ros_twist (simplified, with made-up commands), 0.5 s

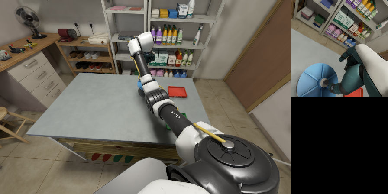R 632 -422 1077, 0 1 -100, 72 -69 -1, 42, tips 15 7 124, 16 84 125, 6 43 75, -10 40 67, -21 39 60. Base. Head -33 45. Camera 75 -48 1460, 57 -38 -73, -54 -84 2

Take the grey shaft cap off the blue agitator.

twist: {linear: {x: -0.035, y: -0.004, z: -0.075}, angular: {x: -0.02, y: -0.01, z: -0.71}}
gripper: {position: 0.025}
thumb: {thumb_x: 0.000, thumb_y: 0.014, thumb_z: 0.000}
index: {index_x: 0.000, index_y: -0.014, index_z: 0.001}
middle: {middle_x: 0.000, middle_y: 0.000, middle_z: 0.000}
ring: {ring_x: 0.000, ring_y: 0.000, ring_z: 0.000}
little: {little_x: 0.000, little_y: 0.000, little_z: 0.000}
cmd_vel: {linear: {x: 0.000, y: 0.000}, angular: {z: 0.000}}
head: {pan: 0.00, tilt: 0.00}
